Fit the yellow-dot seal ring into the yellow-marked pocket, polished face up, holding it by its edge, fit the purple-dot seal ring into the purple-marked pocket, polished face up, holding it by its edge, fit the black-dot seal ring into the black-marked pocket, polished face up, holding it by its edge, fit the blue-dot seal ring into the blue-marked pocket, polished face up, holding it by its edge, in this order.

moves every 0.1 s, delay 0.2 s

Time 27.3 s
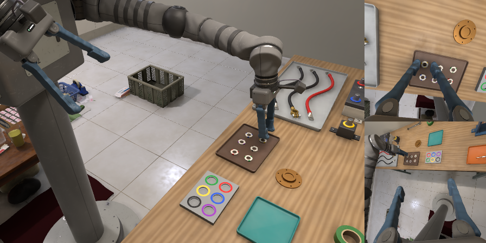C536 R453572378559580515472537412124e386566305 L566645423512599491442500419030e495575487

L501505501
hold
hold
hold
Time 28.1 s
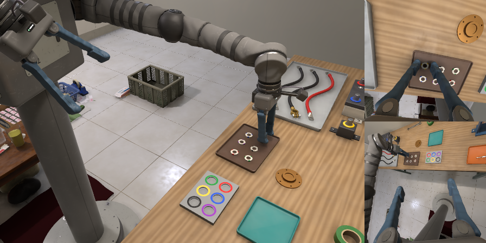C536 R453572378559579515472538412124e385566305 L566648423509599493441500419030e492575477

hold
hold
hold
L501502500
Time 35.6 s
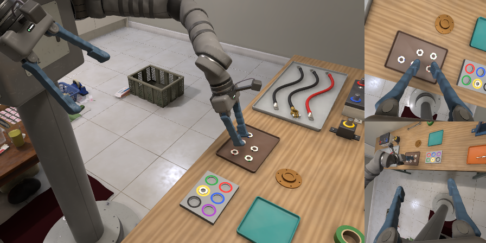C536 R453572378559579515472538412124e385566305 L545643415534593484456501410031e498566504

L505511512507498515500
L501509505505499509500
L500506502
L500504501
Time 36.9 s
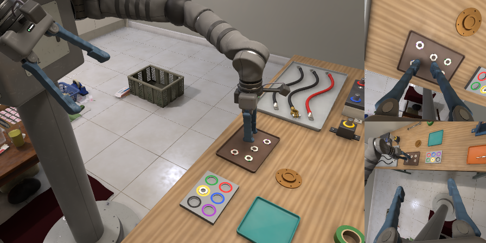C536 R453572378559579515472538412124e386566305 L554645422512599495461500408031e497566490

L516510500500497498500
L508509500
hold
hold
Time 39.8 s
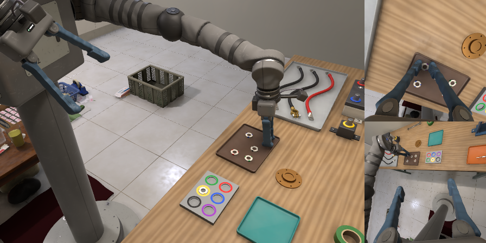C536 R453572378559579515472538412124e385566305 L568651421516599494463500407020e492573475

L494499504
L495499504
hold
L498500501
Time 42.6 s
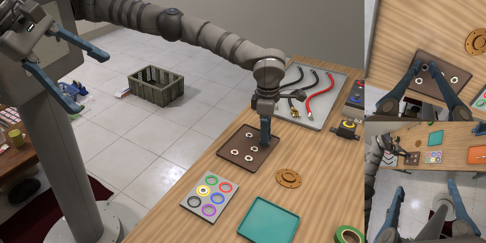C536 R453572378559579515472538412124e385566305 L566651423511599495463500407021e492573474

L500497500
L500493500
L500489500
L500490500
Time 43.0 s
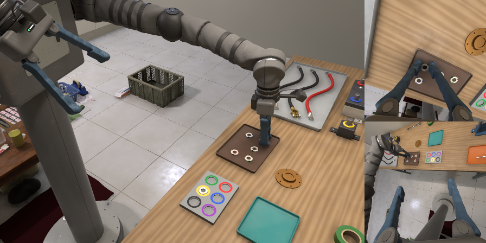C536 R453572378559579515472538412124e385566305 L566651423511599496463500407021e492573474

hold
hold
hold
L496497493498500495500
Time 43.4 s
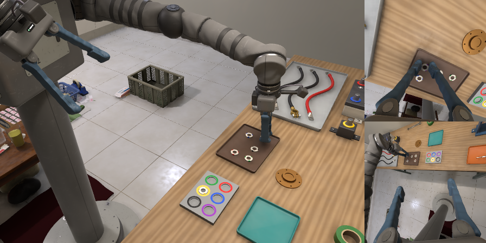C536 R453572378559579515472538412124e385566305 L566648423511599495463500407021e492571476

L491494485497501490500
L484491475494501485500
L478491466492502482500
L472492458490502480500
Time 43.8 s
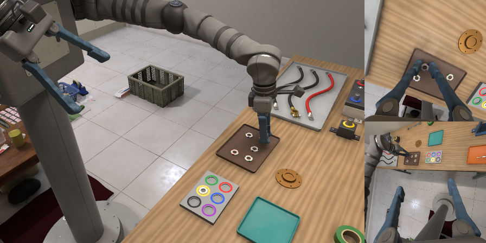C536 R453572378559579515472538412124e385566305 L564647420518598494462501407021e495570482

L468493454490503478500
L466493451489503478500
L466493450489503479500
L466494451490503481500
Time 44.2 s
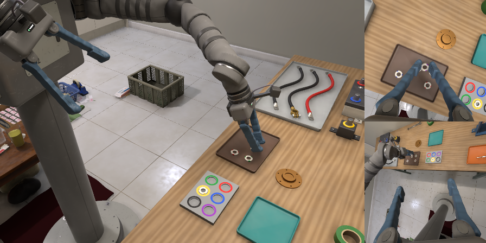C536 R453572378559579515472538412124e385566305 L555644406542589483460501408021e497567493

L466495451492503484500e495502474
L465497452496503492500e492494463
L464498452500503501500
L464499453504502509500
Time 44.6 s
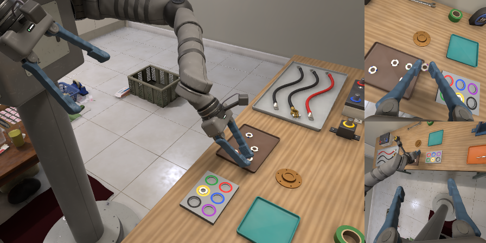C536 R453572378559579515472538412124e386566305 L543642389559576472457500410021e496568489

L464501454507502514500
L463503454508503516500
L463504455508503516500
L466506459508503516500
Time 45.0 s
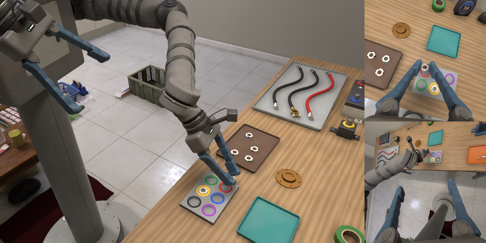C536 R453572378559580515472538412124e386566305 L530642373550582474455500411020e492566472

L471508465509502516500
L479510475508502514500
L486511485506501512500
L493509494
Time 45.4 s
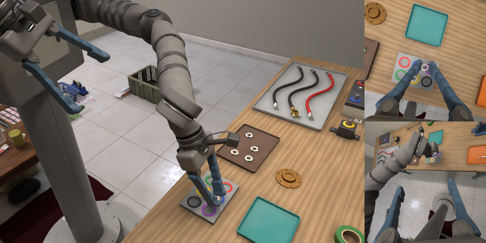C536 R453572378559580515472537412124e386566305 L519644359532593483452500412020e480568453

L498506498501500503500
hold
L501502500
hold
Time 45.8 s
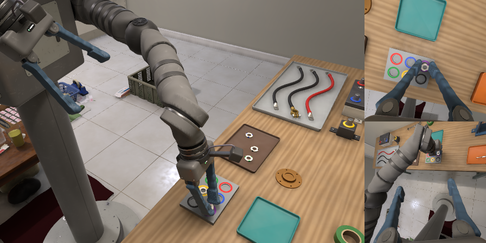C536 R453572378559579515472538412124e386566305 L516647356524596486451500413020e472571443

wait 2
L500502500
L499503500
L499504500
L500503500500500500510
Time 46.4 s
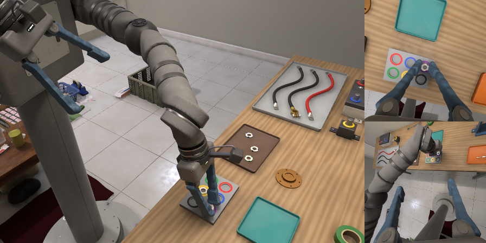C536 R453572378559579515472538412124e385566305 L516648356524596486451500413020e471571443

L500502500500500500505
hold
hold
L500500500
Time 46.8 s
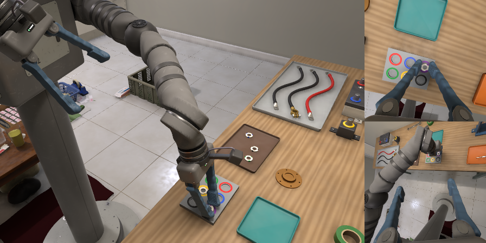C536 R453572378559579515472538412124e385566305 L516649356524596486451500413022e471572443

hold
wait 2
L503493503499500497500
L507487507497501493505
L515482516494502489500e537488543
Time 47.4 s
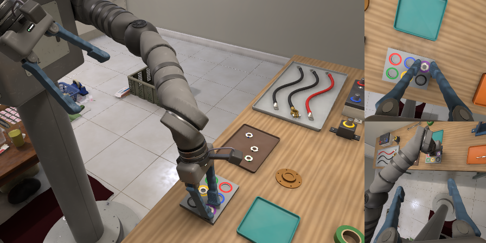C536 R453572378559579515472538412124e385566305 L516649356524596486451500413026e471572443

L520483524492504487500
L526484532491505486500
L528487536491506485500
L530491539491506486500
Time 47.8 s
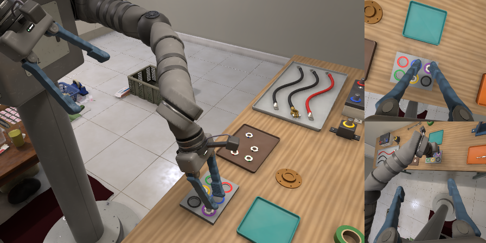C536 R453572378559579515472538412124e385566305 L520644361535592480449501414026e482569454

L530493540491507487500
L530495540492506489500
L529497541494506492500
L529500541500506499500
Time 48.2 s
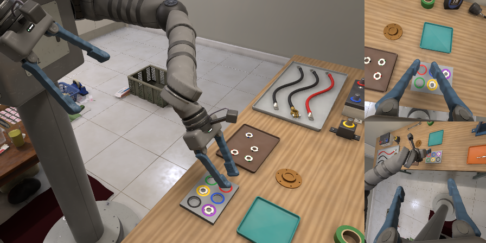C536 R453572378559579515472538412124e385566305 L531640374548581467443501418031e493566476

L530502542505506506500
L529504542510506512500
L528505543513506516500
L527507543515506518500
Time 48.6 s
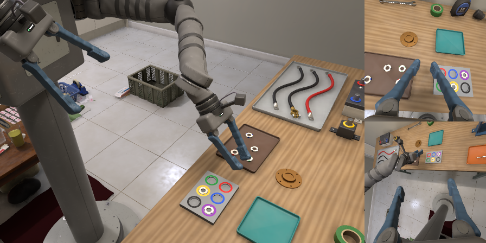C536 R453572378559579515472538412124e385566305 L541640388549579462437501422031e497567493

L526508541516506518500
L523510537516506518500
L519512531515505517500
L512512522513504514500
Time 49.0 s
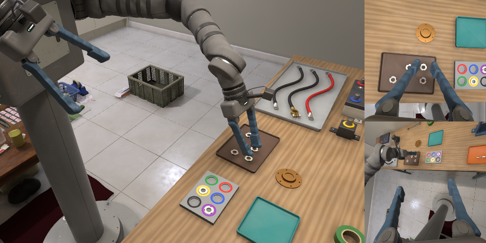C536 R453572378559579515472538412124e385566305 L551642403530592474432501427031e498564495

L506511514511503511500
L502508506507502506500
L501507503504501503500
hold
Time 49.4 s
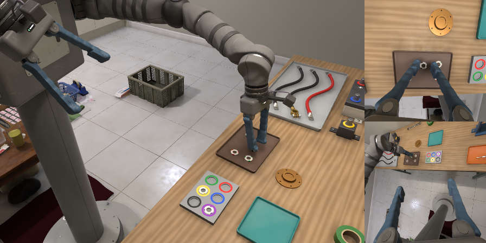C536 R453572378559579515472538412124e386566305 L556646412511599488428499431031e495566482

hold
hold
L501505500
L501510499
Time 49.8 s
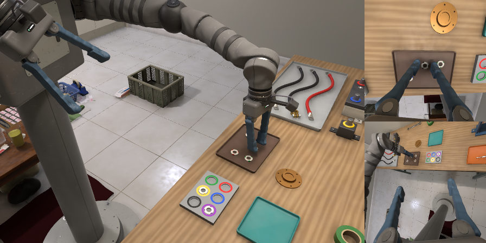C536 R453572378559579515472538412124e386566305 L556648413508599491427500431031e493568477

L500512499
L500510499
hold
L500503500
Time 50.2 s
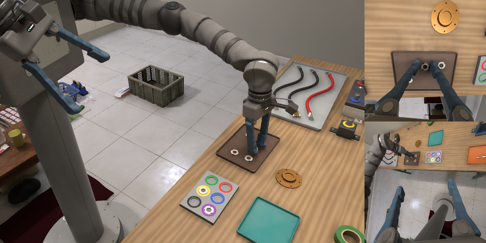C536 R453572378559579515472538412124e385566305 L556650413508599491427500431031e493569476

hold
L500502500500500500490
L500502500500500500490
L500502500500500500490
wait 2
L500502500500500500497
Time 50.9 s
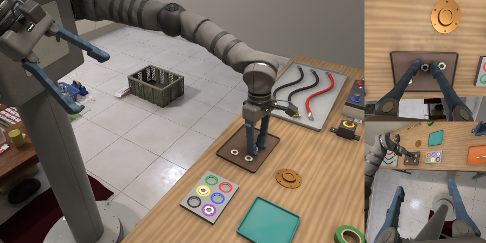C536 R453572378559579515472538412124e385566305 L556651413508599491428500431030e493570476

L500500500
L500497500
L500493500
L500489500
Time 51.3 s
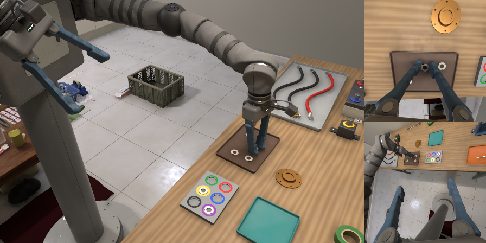C536 R453572378559579515472538412124e385566305 L557651413508599491428500431021e493570476

L500490500
hold
hold
hold
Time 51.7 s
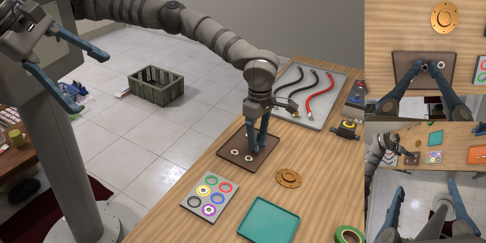C536 R453572378559579515472538412124e385566305 L556649413508599491428500431021e493568476

L496497495497500496500
L491494488493500492500
L484492480488500488500
L478491473484500486500
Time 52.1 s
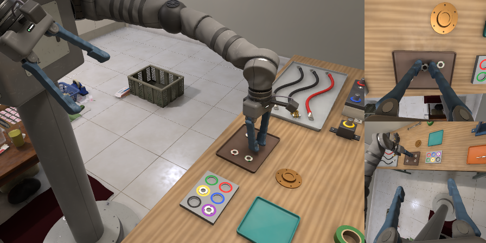C536 R453572378559579515472538412124e385566305 L556648413508599491428500431021e493567478

L472492467482500484500
L468491463482500484500
L466493461482501484500
L466494461482501485500
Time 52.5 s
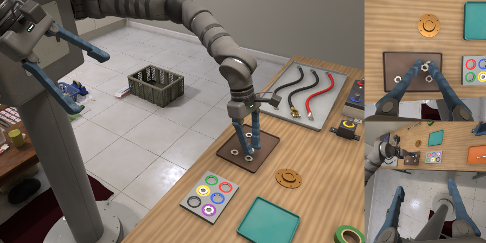C536 R453572378559579515472538412124e385566305 L551646406523595478428501431021e497564493

L466495462484500486500
L465495462487500489500
L464496462495500496500
L465498464503500504500
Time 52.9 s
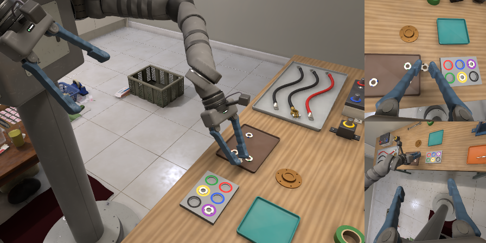C536 R453572378559579515472538412124e385566305 L538643391542580457428501431021e498567498

L465500465511500511500
L464502466515500514500
L463503466517500516500
L463505467517500517500
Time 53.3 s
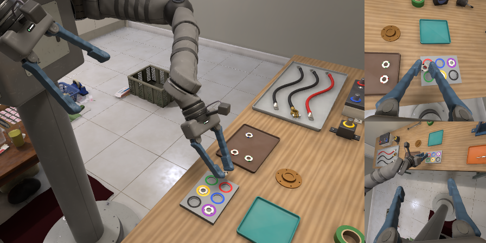C536 R453572378559579515472538412124e386566305 L526642378541580457428500431021e496567487

L466507471517500517500
L471508476517500517500
L479510483515500515500
L486510489512500512500
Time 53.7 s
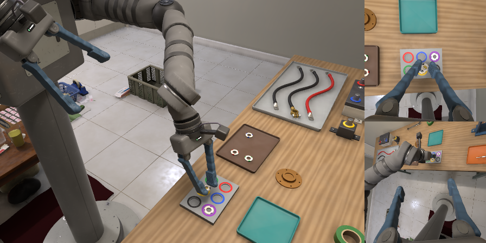C536 R453572378559580515472537412124e386566305 L513644367524594475428500431020e488564464

L493508496507500507500
L498506499
L500503500501500500500
hold
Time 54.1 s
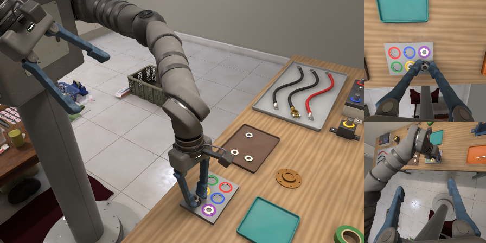C536 R453572378559579515472537412124e386566305 L507647362509599490428500431020e476568447

hold
hold
L501502500
L500504500
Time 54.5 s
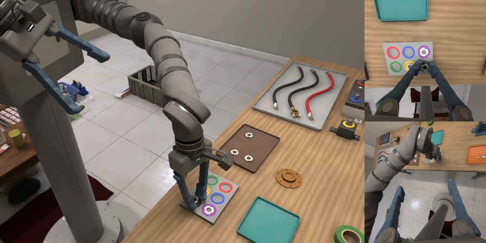C536 R453572378559579515472538412124e385566305 L507648362509599491428500431020e475568446

L500505500
L500504500500500500505
hold
hold
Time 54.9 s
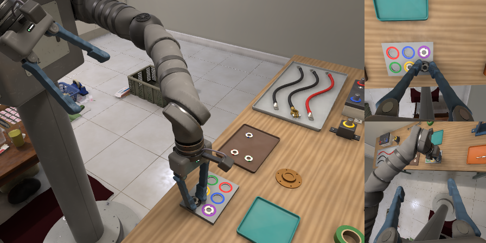C536 R453572378559579515472538412124e385566305 L507649362509599491428500431020e475569446

hold
hold
hold
hold
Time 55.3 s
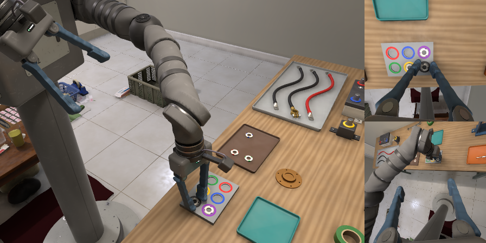C536 R453572378559579515472538412124e385566305 L507650362509599491428500431026e474569445

hold
L504493504497500497500
L509486509493499493505
L518481520488498488500
L524482529485498485500
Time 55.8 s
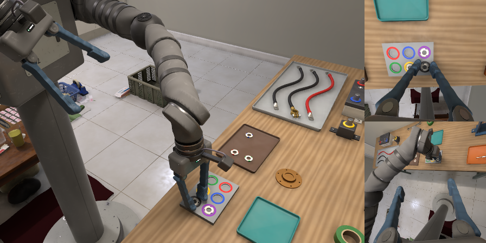C536 R453572378559579515472538412124e385566305 L507649362509599491428500431026e475569446

L530485538483497484500
L533487544483497484500
L535490547483496484500
L535492547484496484500
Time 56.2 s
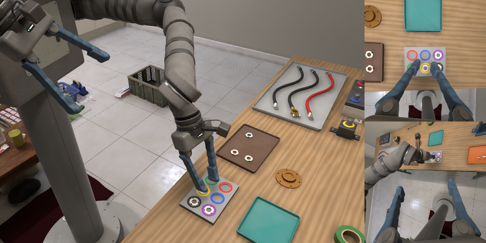C536 R453572378559579515472538412124e385566305 L517642373529592473430501428031e490562468

L535495547486496485500
L535497548489496488500
L535499549496496496500
L535501550503496504500e501492536
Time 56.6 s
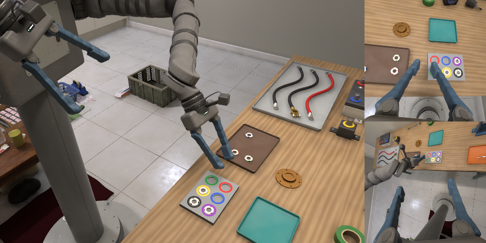C536 R453572378559579515472538412124e385566305 L529640389547578459434500425031e497562493

L534503550510496512500
L534505551514496516500
L533507551515496519500
L532509550515496520500
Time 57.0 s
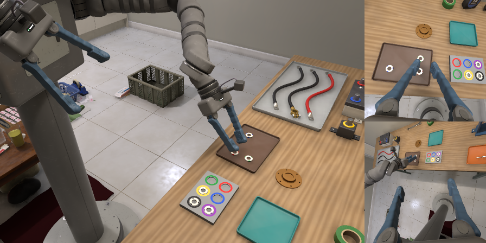C536 R453572378559579515472538412124e385566305 L541640407545582464437500422031e498561508

L528510545514496520500
L522511538514497519500
L514512527512498517500
L508512516510498514500
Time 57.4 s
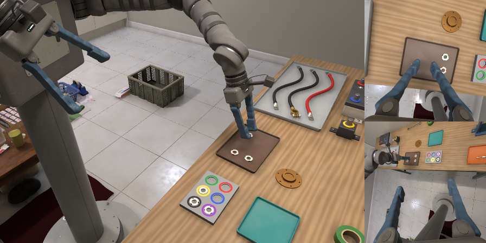C536 R453572378559579515472538412124e386566305 L553643424525595481441500419031e498558508

L503510508506499509500
L501507503
hold
hold
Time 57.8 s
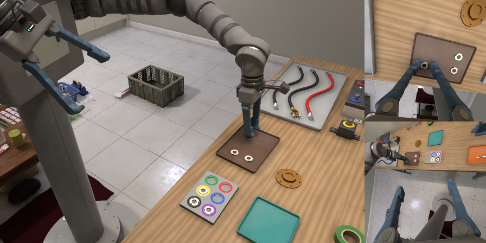C536 R453572378559579515472538412124e386566305 L555647429511599492443499418031e498561498

hold
L501505500
L501510500
L500512500501499500500
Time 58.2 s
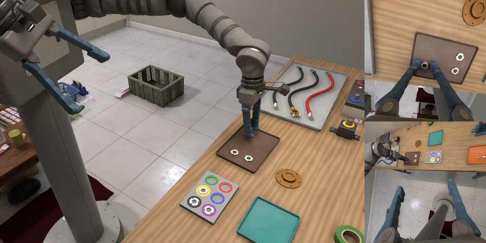C536 R453572378559579515472538412124e385566305 L555648430510599492443499418031e498561497

L500510500
hold
hold
L501502500500500500490
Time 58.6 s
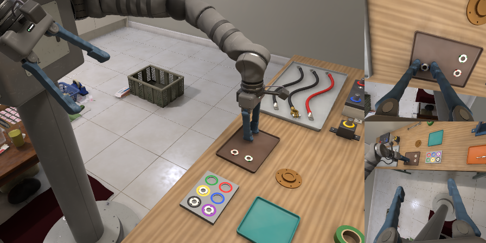C536 R453572378559579515472538412124e385566305 L556651430510599493443500418031e498563496

L501502500500500500490
L500502500500500500490
hold
L500502500500500500497
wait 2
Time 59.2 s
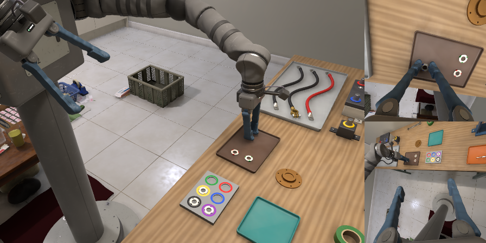C536 R453572378559579515472538412124e385566305 L556651430510599493443500418021e498564496

hold
L500500500
L500497500
L500493500
L500489500
L500490500
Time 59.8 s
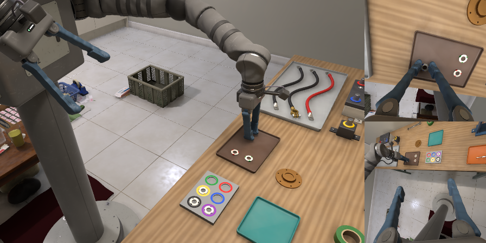C536 R453572378559579515472538412124e385566305 L556651430510599493443500418021e498564496

hold
hold
hold
L498497494497500496500
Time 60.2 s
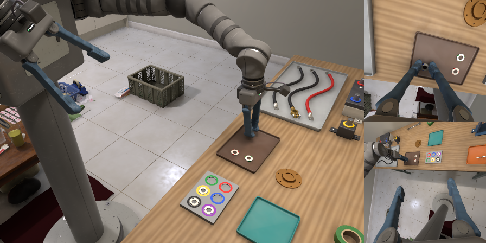C536 R453572378559579515472538412124e385566305 L556648430510599493443500418021e498562496

L494494486494500491500
L490491475491500486500
L486491466488500483500
L483491458487501481500
L480492455486501480500
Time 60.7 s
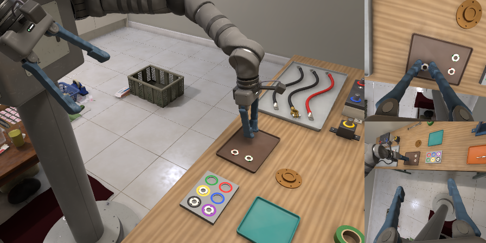C536 R453572378559579515472538412124e385566305 L554647426518598488444501417021e498560501

L478493453486501480500
L477494452486500481500
L477494451487500483500
L477495451489500486500
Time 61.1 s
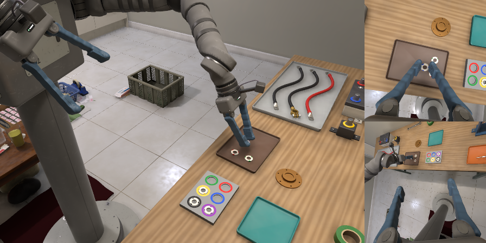C536 R453572378559579515472538412124e385566305 L548644411540588473443501418021e498559504

L477496453495500494500
L476499454501500503500e494498455
L477499455507500510500
L476501455510500514500
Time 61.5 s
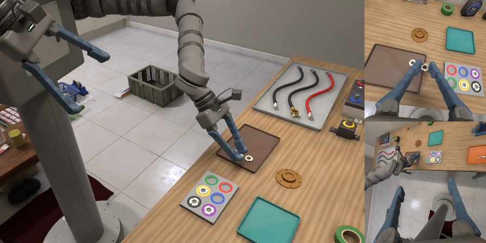C536 R453572378559579515472538412124e386566305 L539642394554576463443500418021e498563496

L475503456512500517500
L474504456512500518500
L475507460512500518500
L478508467511500517500
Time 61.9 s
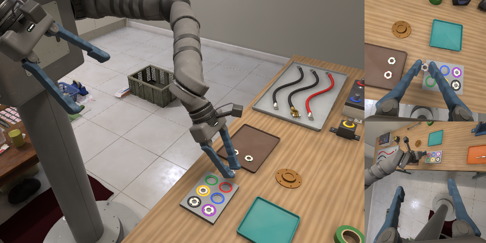C536 R453572378559580515472537412124e386566305 L531642379542586471443501418021e493561476

L485510477510500516500
L490510487508500513500
L495508494505500508500
L498506498
